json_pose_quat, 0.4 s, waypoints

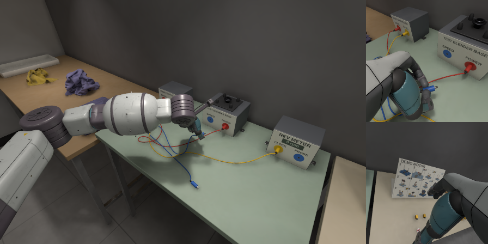R 714 -366 1269, 0 0 -100, 82 -57 0, 119, tips 21 -14 152, 30 130 154, 6 130 155. L 874 267 931, 26 -34 -91, -50 -85 17, 0, tips 25 -42 134, 27 -70 136, 9 -56 79. Base. Camera 340 -84 1485, 61 51 -60, 63 -77 -1
{"right": {"position": [0.714, -0.366, 1.269], "rotation": [0.000, 0.885, 0.466, -0.001], "gripper": 0.119, "thumb": [0.021, -0.014, 0.152], "index": [0.030, 0.130, 0.154], "middle": [0.006, 0.130, 0.155]}, "left": {"position": [0.874, 0.267, 0.931], "rotation": [0.135, 0.946, -0.239, 0.171], "gripper": 0.000, "thumb": [0.025, -0.042, 0.134], "index": [0.027, -0.070, 0.136], "middle": [0.009, -0.056, 0.079]}, "base": [0.000, 0.000, 0.000]}

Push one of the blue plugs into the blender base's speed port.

{"left": {"position": [0.946, 0.302, 0.910], "rotation": [0.086, 0.977, -0.013, 0.197], "thumb": [0.025, -0.051, 0.130], "index": [0.028, -0.061, 0.131], "middle": [0.009, -0.056, 0.080]}}
